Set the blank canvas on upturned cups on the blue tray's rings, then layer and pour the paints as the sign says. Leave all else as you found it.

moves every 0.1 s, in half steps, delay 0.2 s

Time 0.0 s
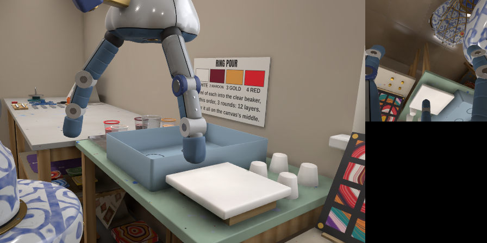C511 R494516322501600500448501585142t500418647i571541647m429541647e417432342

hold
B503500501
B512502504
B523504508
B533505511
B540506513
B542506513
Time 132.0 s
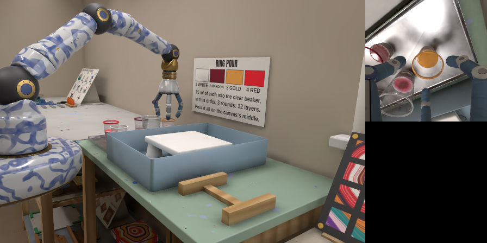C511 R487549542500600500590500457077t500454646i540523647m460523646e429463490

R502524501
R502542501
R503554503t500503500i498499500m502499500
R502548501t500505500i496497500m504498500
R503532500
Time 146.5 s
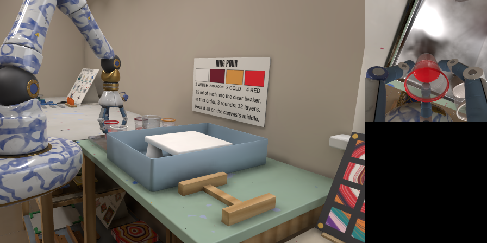C511 R433561520500600500557500418045t500470647i527516647m474515646e400441472

R509434502506500505500
R522428505514500509500
R535436508520500514500
R544456512526500519500
R550478515531500522500
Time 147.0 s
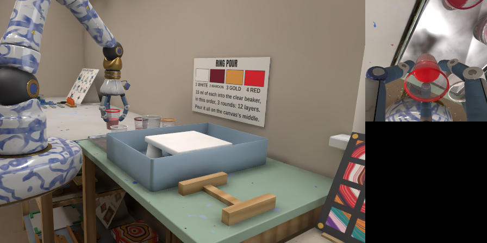C511 R435548520497600505557506418045t500470647i527516647m474515646e399437463

R554488516532500524500
R554492516534500522500
R553492514534502522500
R553492514532502521500
R556492514532500521500
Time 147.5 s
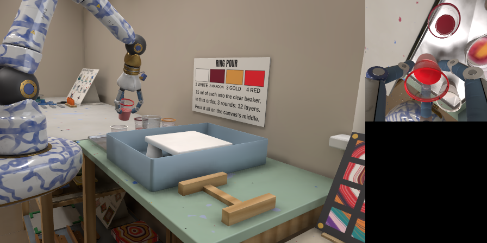C511 R447541525479593530552537423045t500470647i527516647m474515646e408438462

R554494516535500521500
R553494514535500521500
R548494511534500522500
R532496505534500522500
R518500499532502521500
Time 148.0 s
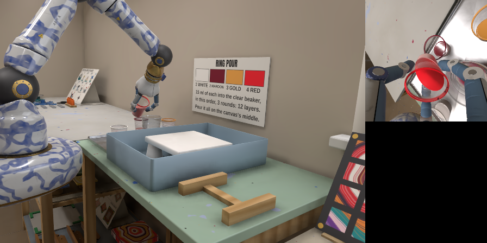C511 R461539529462574555542567439045t500470647i527516647m474515646e424445466

R505500497530502520500
R502502494526500519500
R503502497520500514500
R503500497514500509500
hold
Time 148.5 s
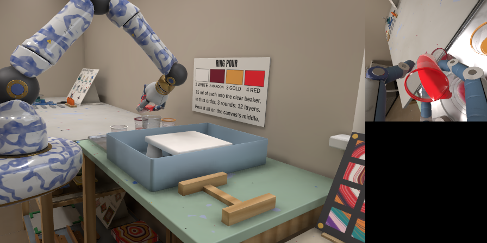C511 R465538530451549572528587460045t500470647i527516647m474515646e438453466

hold
hold
hold
hold
hold
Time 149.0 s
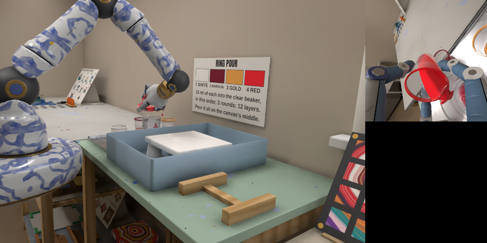C511 R465538530449543575524590465045t500470647i527516647m474515646e441455465

hold
R499498502496500499500
R499498502491500495500
R497498503483500489500
R495500503475500483500
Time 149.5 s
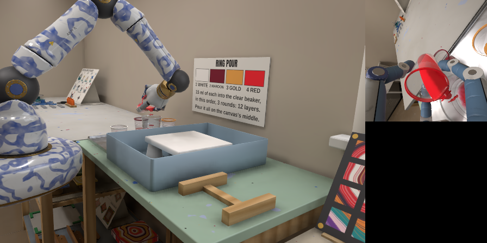C511 R465538530449544574524590464045t500470647i527516647m474515646e440454466

R492498504471500479500e449470512
R486500501469500478500
R471504495466500478500
R458510489466500478500
R447512486466500478500
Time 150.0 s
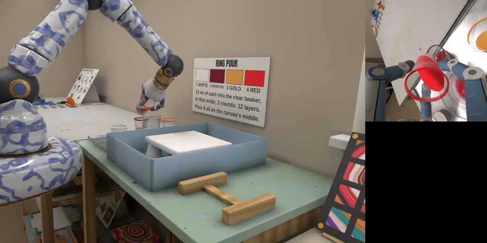C511 R464538530457565563537576446045t500470647i527516647m474515646e430448467

R444514486465500477500
R443514485465500477500
R444514483465498477500
R446514484465500479500
R446514484465500479500
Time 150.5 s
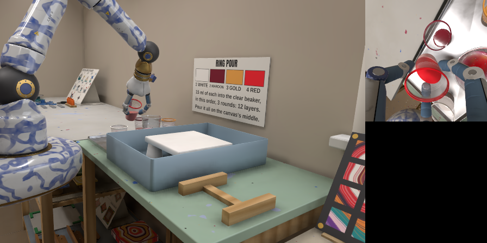C511 R451542526474588539549547427045t500470647i527516647m474515646e413440464

R446514484466500478500
R447518486466500478500
R454528486471500479500
R465542489477500484500
R479550494486500491500
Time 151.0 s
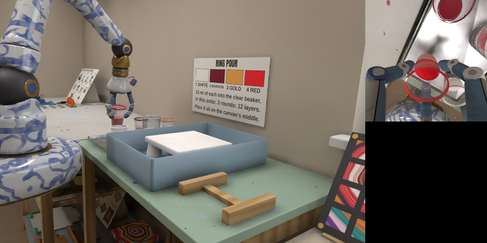C511 R438547521492599511556514418045t500470647i527516647m474515646e401437463

R491552498
R500542500
R500528500t500507498i491495497m508495497
R500516500t500502499i497498499m503498499
Rt500499500i501500500m499500500
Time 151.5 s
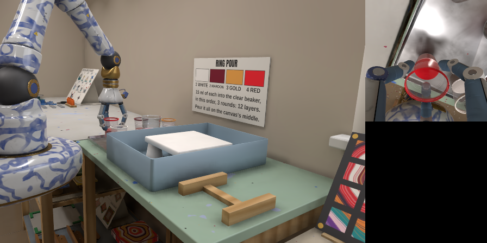C511 R433559520500600500556500417045t500470647i527516647m474515646e399440471

Rt500499500i501500500m499501500
Rt500499500i501501500m499501500
Rt500498500i502501500m498501500
Rt500494500i505503500m495503500
Rt500489500i509505500m491505500
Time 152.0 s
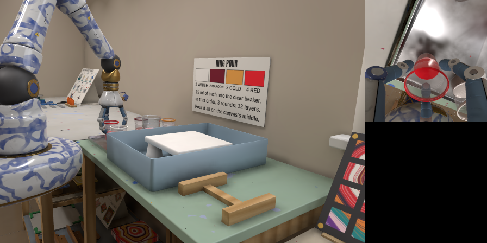C511 R433561520500600500556500417049t500468647i529517647m472516646e399440473

Rt500487500i510506500m489506500
Rt500491500m492505500
Ri504502500
hold
hold
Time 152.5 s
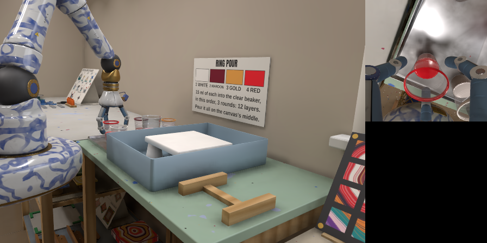C511 R433561520500600500556500417074t500454647i539523647m461522647e399440472

hold
R500488500
R501472498
R501448498
R501432496500498500500
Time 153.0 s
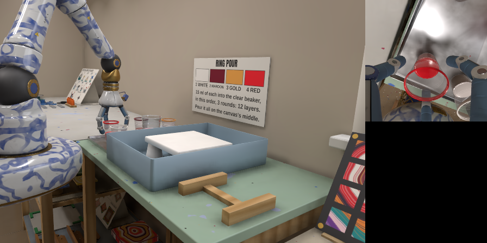C511 R433560520500600500556500417077t500453647i540523647m460523647e399440472

R509442482500488500500
R519466467500476500500
R527488455497468500500
R530500450498464499500
R530508447500464500500
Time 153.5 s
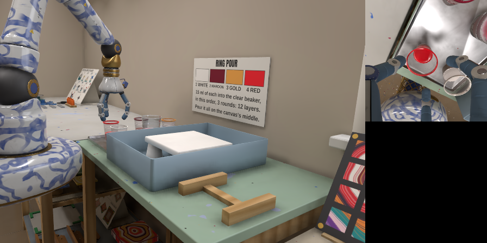C511 R435547516500600501563501422077t500453647i540523647m460523647e398436461

R530508447500464500500
R527506450500466500500
R524506458500470500500
R518504471498478499500
R509504482497486500500
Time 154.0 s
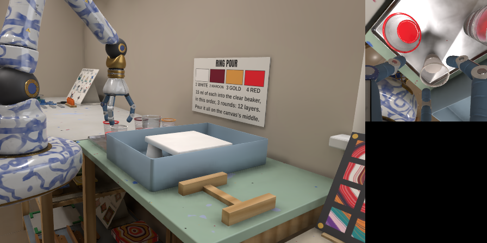C511 R442548503500600501585500447077t500453647i540523647m460523647e400434455

R505500491
R503500497500498500500
hold
hold
R500510500
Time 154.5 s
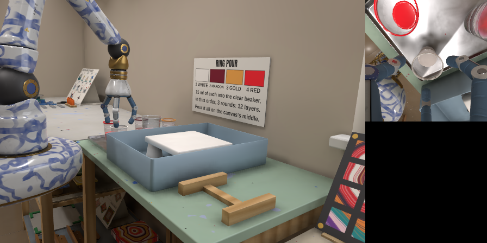C511 R445549498500600500590500457077t500453647i540523647m460523647e401434454

R500522500
R503540500
R503550500t500503500i498498500m502498500
R503546500t500505500i496497500m504497500
R501532498t500505500
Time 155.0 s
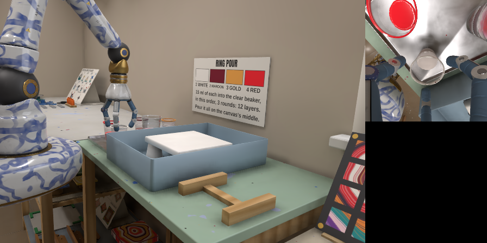C511 R445553498500600500590500457077t500453647i540523647m460523647e402435457

R500514500t500501500i499500500m501500500
R500504500t500505499i494497499m506497499
Rt500502500i498499500m502499500
Rt500505500i495497500m504498500
R500498500500502500500t500505500i496498500m504498500
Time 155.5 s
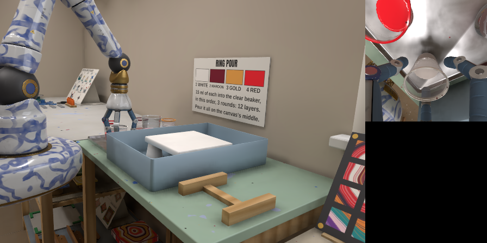C511 R446561498500600500590500457068t500458647i536521647m464521646e405437463

Rt500505500i496498500m504498500
Rt500505500i495497500m504498500
R500500500t500505500m504498500
Rt500505500i496497500m504498500
Rt500501500i499500500m504498500
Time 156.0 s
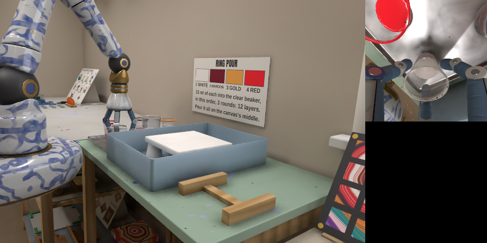C511 R446561498500600500590500456053t500466647i530517647m470518646e405437462

Rt500499500m504498501
Rt500503499i497498499m502499500
Rt500508498i492495497m505497498
Rt500511497i488492496m509494496
Ri488492496m510494496
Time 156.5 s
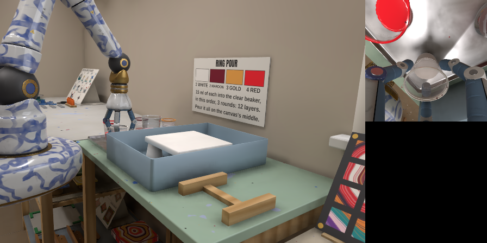C511 R446561498500600500590500456049t500467647i529517647m473516647e405437462

Rm510494496
hold
hold
R500486500
R500470500
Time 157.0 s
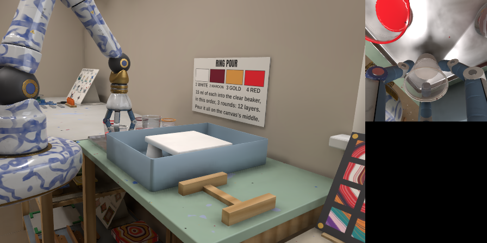C511 R446561498500600500590500456045t500469647i527516646m474515646e405437463

R502446501502500501500
R505428507503502503500
R511418514507506508500
R517420524511512514500
R524438537516516521500
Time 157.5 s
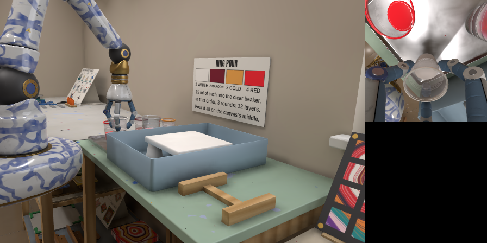C511 R446550499499600501590501456045t500469647i527516646m474515646e402435455

R529462544521520525500
R532482546523520526500
R530492545523520526500
R530494545523520526500
R530496545523522526500
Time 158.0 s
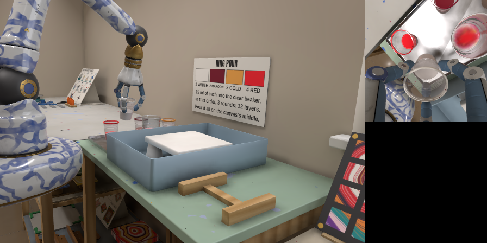C511 R452537508483597517580524445045t500469647i527516646m474515646e405435456

R532496544524522525500e539524534
R530496545522522523500
R530494545522522523500
R530498542523520526500
R527510537521518522500i490492497
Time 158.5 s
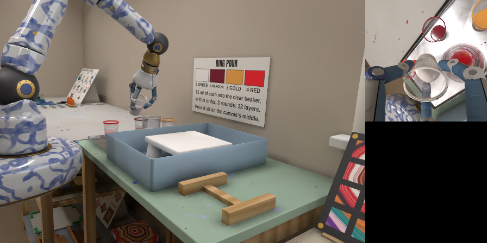C511 R459535521467586540560552439045t500469647i527516646m474515646e416441465

R522520530519516521500
R512518517525510520500
R507512501529504521500
R505504494532500521500
R505502494532500521500
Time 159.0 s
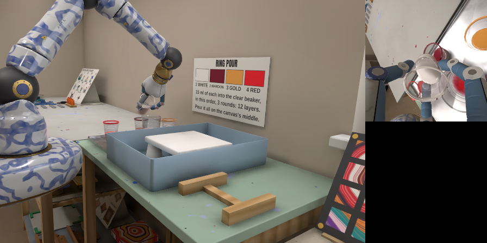C511 R465537530458568560539573444045t500469647i528515647m474515646e428448470

R504502495532500521500
R504502495528500520500t500510497i489492496m508493497
R504500495520500514500
R501500496514500509500
Ri488493496m510494497
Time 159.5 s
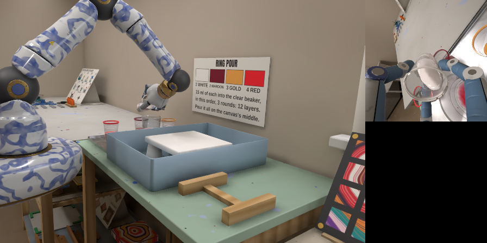C511 R465538529448541575523591467045t500469647i528515647m474515646e440456469

R500500500
hold
hold
hold
hold
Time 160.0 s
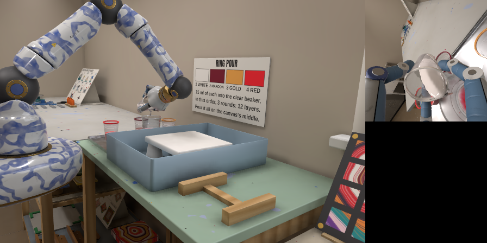C511 R466537529447534577520594472045t500469647i527516647m474515646e443458468

hold
hold
hold
R500500497506500505500
R501500496512500510500
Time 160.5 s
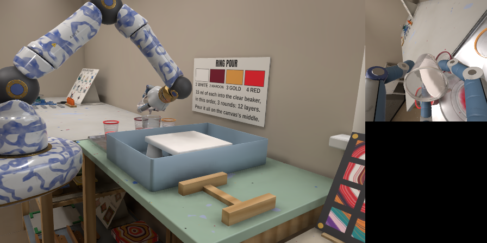C511 R466537529447534577520594472045t500469647i527516647m474515646e443458468

R503500497511500509500
hold
R500500500
hold
hold
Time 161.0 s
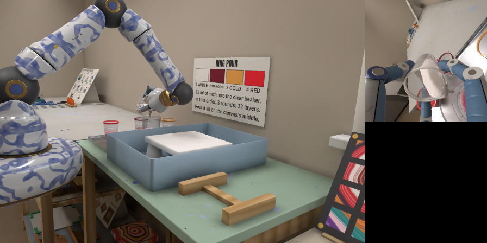C511 R466537529445526579515596478045t500469647i527516647m474515646e446461468

R500498500498500499500
R497498503489500491500
R495498506479500485500
R492498507474500481500
R496498505472500480500
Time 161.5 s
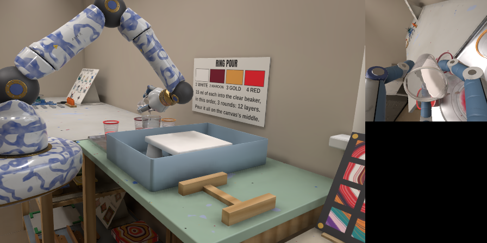C511 R466537529446530578517595475045t500469647i527516647m474515646e445460468

R496492505471500479500
R496484502471500479500
R489482488475494480500
R482488475478488477500
R476498465479484475500
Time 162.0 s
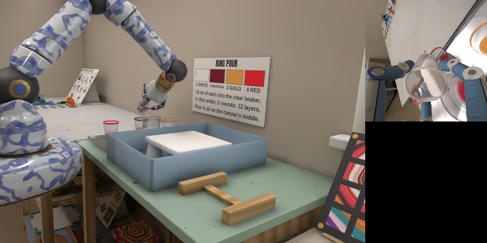C511 R465537530453557567533582453045t500469647i527516647m474515646e433451469

R472504462477482474500
R473508460476482473500
R473510460476482473500
R473510460476480473500
R473510460476480473500
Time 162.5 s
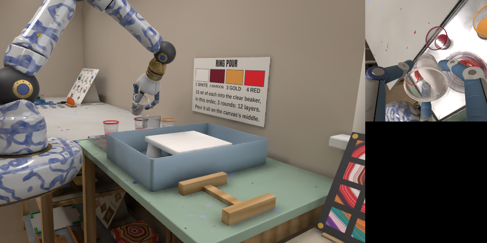C511 R459537521461579548556561445045t500469647i527516647m474515646e421443465

R473508460476482473500
R472510462476482473500
R472510462475482474500
R472510459475482474500
R472510459476482473500
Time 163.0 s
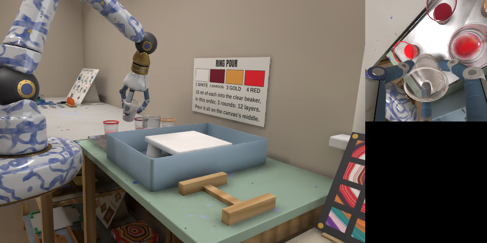C511 R453540510477594525578533446045t500469647i527516647m474515646e409437458

R473516460477482474500
R480542471481486479500
R487566481487490487500
R493572492492496494500
R498562496
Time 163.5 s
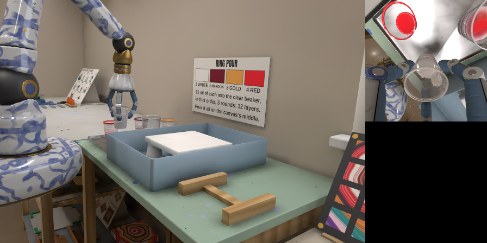C511 R446545499497600503589504455045t500469647i527516647m474515646e401434452

R498546499e510512539
R500530500t500508498i491494497m508495497
R500514500t500503499i497498499m503498499
R500506500t500499500i501500500m499500500
Rt500499500i501501500m499501500
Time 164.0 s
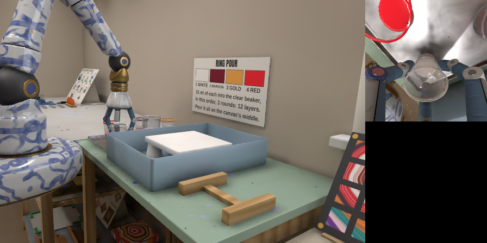C511 R446560498500600500590500457045t500469647i527516647m474515646e404437462

Rt500498500i501501500m498501500
Rt500498500i502501500m498501500
Rt500494500i505502500m495503500
Rt500490500i509505500m491505500
Rt500488500i510506500m489506500
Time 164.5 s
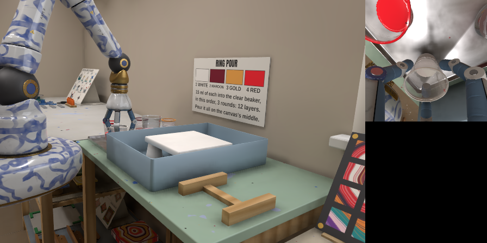C511 R446561498500600500590500457051t500467647i529518647m472517646e404437463

hold
hold
hold
hold
hold
